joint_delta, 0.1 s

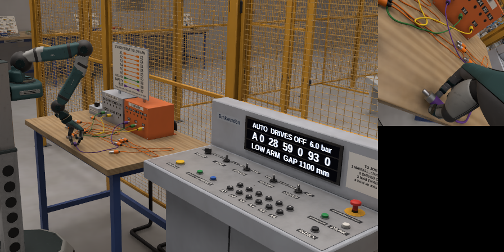R joints 26 72 140 -62 -11, 304 -107 876, -15 -6 -99, 95 -28 -13, 8, tips 15 29 124, 16 61 126, 7 43 74. Torso joints 867. Base. Camera -905 -2778 1824, 58 76 -28, 80 -60 2

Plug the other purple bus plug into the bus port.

R532493473499628492t501510497i501492497m500500497 B500500500
